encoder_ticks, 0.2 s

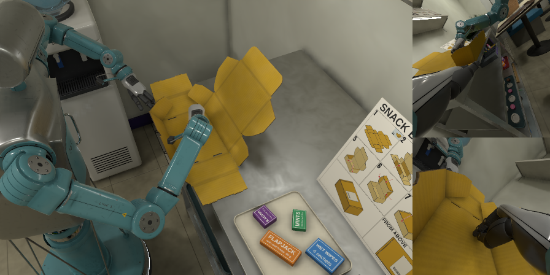R joints 52 14 -37 91 66 -64 -33, 548 26 865, 12 34 -93, 28 89 36, 0, tips 13 49 119, 23 47 124, 3 53 125. L joints 28 82 -45 125 101 -25 -43, 398 239 812, 13 -23 -96, -48 84 -26, 29, tips 55 -104 75, 27 -144 97, 6 -153 103. Torso joints 229. Base. Camera 357 -879 1788, 16 66 -73, 94 -32 -8
2635,2206,1622,3079,2798,1325,1675,0,13,49,119,23,47,124,3,53,125,2363,2979,1531,3465,3193,1768,1557,29,55,-104,75,27,-144,97,6,-153,103,229,0,0,2048

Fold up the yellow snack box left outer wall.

2630,2205,1615,3068,2796,1323,1669,0,12,43,121,24,50,126,3,51,125,2404,2958,1570,3433,3273,1677,1499,30,56,-104,75,26,-144,97,4,-153,103,229,0,0,2048
